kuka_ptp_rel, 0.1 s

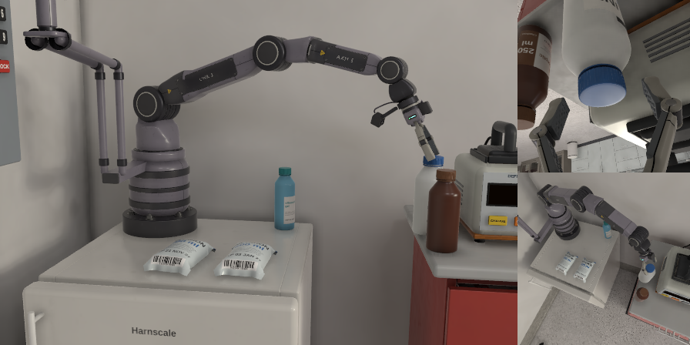R joints 16 65 39 0 48 0, 682 -199 251, 45 -13 -88, 28 96 0, 68. Camera 484 -1396 406, -15 97 -17, 99 15 0

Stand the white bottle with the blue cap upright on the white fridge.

PTP_REL {A1 0.00, A2 0.37, A3 -0.31, A4 0.00, A5 -0.04, A6 0.00}
GRIP(28.0)
